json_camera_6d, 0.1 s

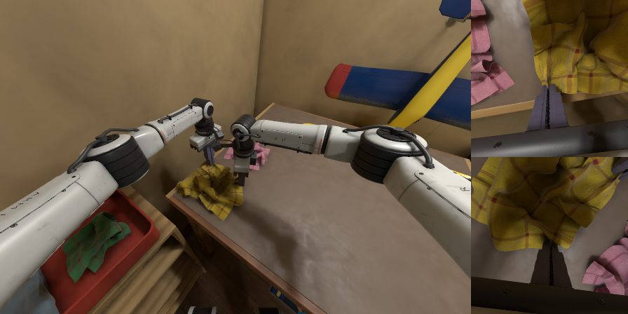R 24 100 624, 0 70 71, 11 -71 70, 2. L -111 23 701, 0 71 71, -61 56 -56, 3. Base. Head 0 45. Camera 1305, 0 -71 -71
{"right": {"position": [0.024, 0.100, 0.624], "rotation": [-0.994, -0.081, 0.080, 0.114, -0.708, 0.697], "gripper": 0.002}, "left": {"position": [-0.111, 0.023, 0.701], "rotation": [0.792, 0.431, -0.432, -0.610, 0.560, -0.560], "gripper": 0.003}, "base": [0.000, 0.000, 0.000], "head": [0.002, 0.786]}

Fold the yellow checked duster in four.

{"right": {"position": [0.025, 0.103, 0.627], "rotation": [-0.993, -0.078, 0.084, 0.115, -0.706, 0.699], "gripper": 0.003}, "left": {"position": [-0.112, 0.026, 0.704], "rotation": [0.793, 0.430, -0.432, -0.609, 0.559, -0.563], "gripper": 0.004}, "base": [0.000, 0.000, 0.000], "head": [0.005, 0.785]}
